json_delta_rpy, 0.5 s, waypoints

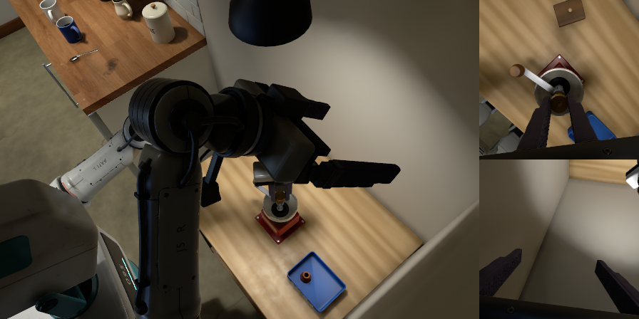R 554 -142 699, 77 -18 -62, 8 98 -18, 128. L 565 32 197, 0 0 -100, 86 -51 0, 28. Base. Camera 325 -302 1092, 20 48 -85, 84 -53 -10

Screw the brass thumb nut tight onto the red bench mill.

{"right": {"position": {"x": -0.2, "y": -0.1, "z": 0.1}}, "left": {"position": {"x": 0.1, "y": 0.1, "z": -14.5}, "grip": 0.00}}
